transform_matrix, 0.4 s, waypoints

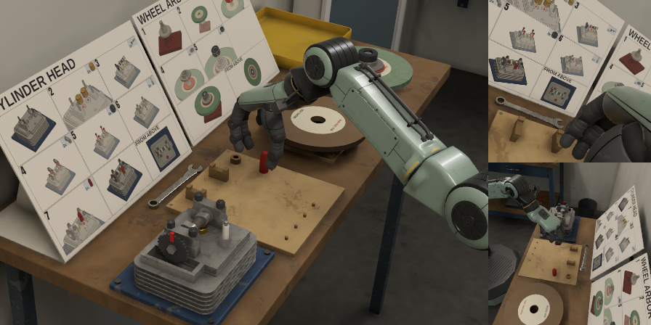R 704 -8 123, 4 2 -100, 100 -3 4, 53, tips 20 16 149, 31 89 150, 8 87 150, -13 48 80. Camera -163 904 918, 59 -60 -55, -69 -72 5
matrix: 0.031 0.999 0.037 0.704 0.999 -0.031 0.018 -0.008 0.019 0.037 -0.999 0.123; gripper: 0.053; thumb: 0.020 0.016 0.149; index: 0.031 0.089 0.150; middle: 0.008 0.087 0.150; ring: -0.013 0.048 0.080

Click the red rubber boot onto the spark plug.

matrix: 0.032 0.999 0.014 0.760 0.999 -0.032 0.004 -0.093 0.004 0.013 -1.000 0.099; gripper: 0.032; thumb: 0.020 0.028 0.148; index: 0.030 0.080 0.150; middle: 0.008 0.080 0.150; ring: -0.013 0.048 0.079
